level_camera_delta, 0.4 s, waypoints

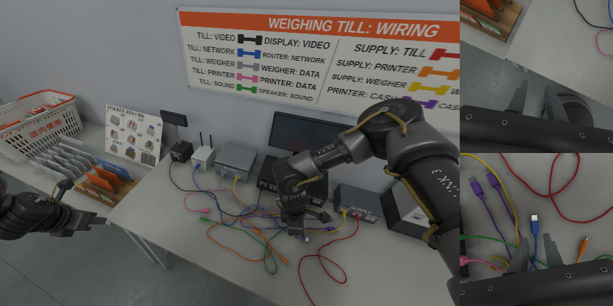R 242 634 282, 30 95 -7, -24 0 -97, 26. L -424 536 274, 7 91 41, 99 0 -17, 30. Base. Head 0 42. Camera 686, 0 67 74, 100 0 0

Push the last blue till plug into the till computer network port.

R506500500503515511500 L500500500 B500500500
